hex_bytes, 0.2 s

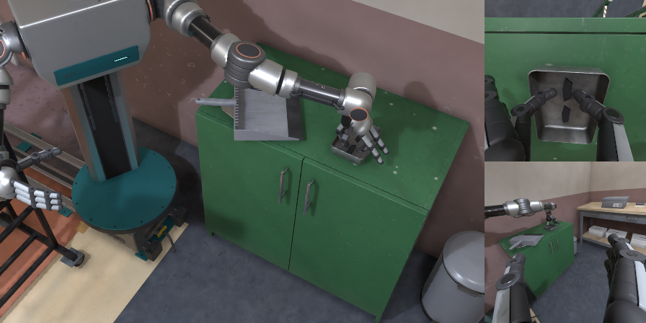R -439 1068 819, 97 16 19, 19 1 -98, 126, tips 0 -75 145, 23 74 147, 0 74 147, -23 74 147. L 340 1350 1151, 4 100 -3, -83 5 56, 25, tips 0 22 145, 23 -102 129, 0 -21 147, -23 -99 132. Base. Camera 2180, 0 78 63, 100 0 0

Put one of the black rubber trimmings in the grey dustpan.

8008008008008008000008008008008008008008008008008008008007FD80584E800800800CC0800800800800800800800800800800800800800800800
